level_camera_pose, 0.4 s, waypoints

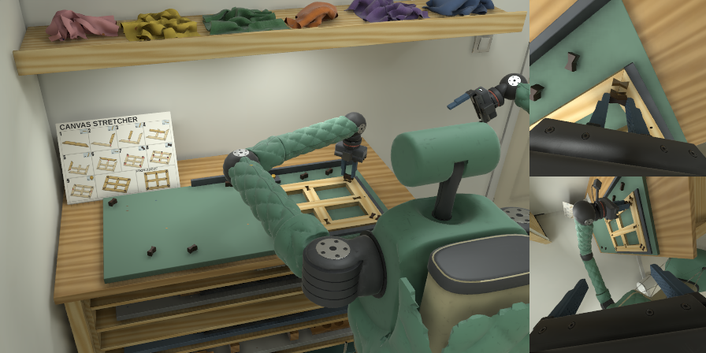R 652 808 1592, -84 50 -19, 51 86 3, 110. L 324 1088 1696, 0 100 0, 87 0 -50, 29. Base. Camera 1168, 0 55 84, 100 0 0
R663702648416550481551586503110 L581772674500600500587500450029 B500500500

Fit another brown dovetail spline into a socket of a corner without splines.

L581776674500600500587500450018
